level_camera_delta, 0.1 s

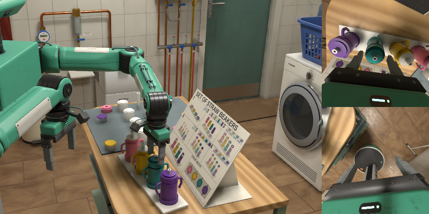R -277 604 988, 0 100 0, -30 0 -95, 110. L -6 739 1212, -1 100 0, -48 -1 88, 68. Base. Camera 873, 1 41 91, 100 -2 0

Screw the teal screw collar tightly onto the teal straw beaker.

R500500500 L500500500500500499463
